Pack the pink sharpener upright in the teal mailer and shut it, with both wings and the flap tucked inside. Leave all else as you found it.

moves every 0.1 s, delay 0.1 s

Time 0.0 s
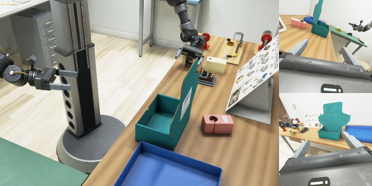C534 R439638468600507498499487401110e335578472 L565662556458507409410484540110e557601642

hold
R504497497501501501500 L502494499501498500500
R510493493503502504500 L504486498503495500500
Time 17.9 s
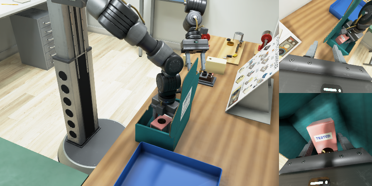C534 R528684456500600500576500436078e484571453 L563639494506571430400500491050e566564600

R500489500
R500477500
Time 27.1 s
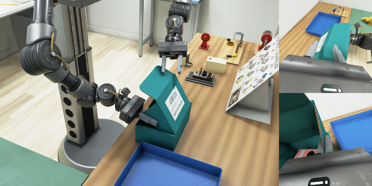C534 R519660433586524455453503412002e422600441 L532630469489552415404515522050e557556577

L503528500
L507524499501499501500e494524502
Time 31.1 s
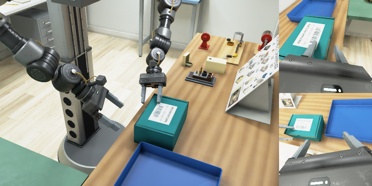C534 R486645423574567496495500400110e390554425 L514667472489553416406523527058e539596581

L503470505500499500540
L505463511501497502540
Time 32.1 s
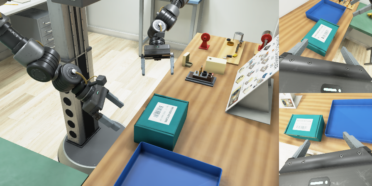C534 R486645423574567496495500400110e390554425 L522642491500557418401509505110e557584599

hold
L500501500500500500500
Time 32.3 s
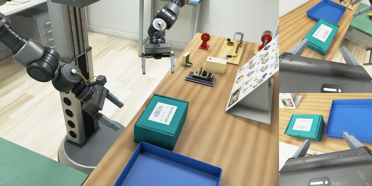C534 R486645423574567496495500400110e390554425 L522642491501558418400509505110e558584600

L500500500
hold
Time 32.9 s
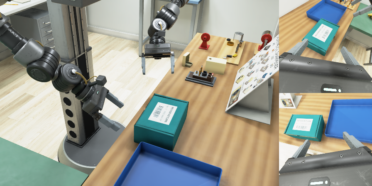C534 R486645423574567496495500400110e390554425 L522642491501557418400508505110e558584600

hold
hold
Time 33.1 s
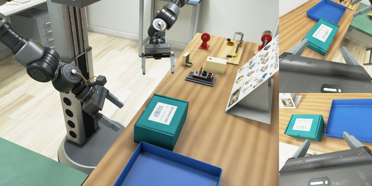C534 R486645423574567496495500400110e390554425 L522642491501557418400508505110e558584600

hold
hold
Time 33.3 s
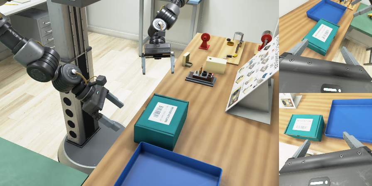C534 R486645423574567496495500400110e390554425 L522642491501557418400508505110e558584600

done
